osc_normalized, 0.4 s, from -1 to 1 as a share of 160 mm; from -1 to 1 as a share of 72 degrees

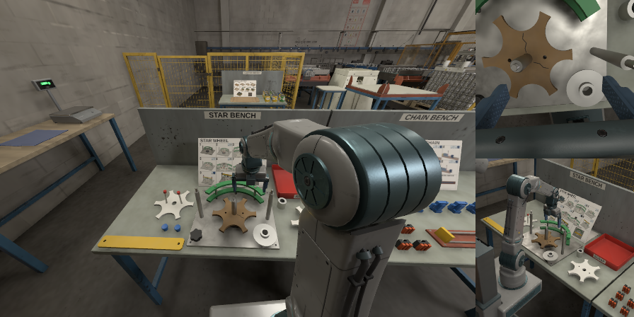R 483 64 219, 14 -2 -99, -10 -99 0, 110. Base. Camera 11 144 689, 83 -6 -56, -7 -100 0

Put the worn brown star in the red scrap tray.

[-0.140, 0.330, -0.442, -0.009, -0.035, -0.002, -1.00, 0.000, 0.000, 0.000]
